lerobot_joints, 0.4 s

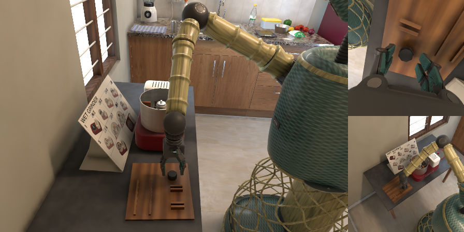R joints 117 11 50 110 109 51 -12, 615 86 62, -1 1 -100, 100 8 -1, 62. Torso joints 542. Base. Camera 651 792 803, -4 -83 -56, -100 1 5
{"j1.pos": 117.2, "j2.pos": 10.7, "j3.pos": 50.4, "j4.pos": 110.4, "j5.pos": 109.2, "j6.pos": 51.0, "j7.pos": -11.6, "grip.pos": 55, "t1.pos": 542.2, "forward.pos": 0.0, "left.pos": 0.0, "turn_left.pos": 0.0}

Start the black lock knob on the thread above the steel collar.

{"j1.pos": 116.0, "j2.pos": 10.2, "j3.pos": 49.5, "j4.pos": 110.0, "j5.pos": 107.9, "j6.pos": 49.9, "j7.pos": -10.9, "grip.pos": 55, "t1.pos": 542.2, "forward.pos": 0.0, "left.pos": 0.0, "turn_left.pos": 0.0}
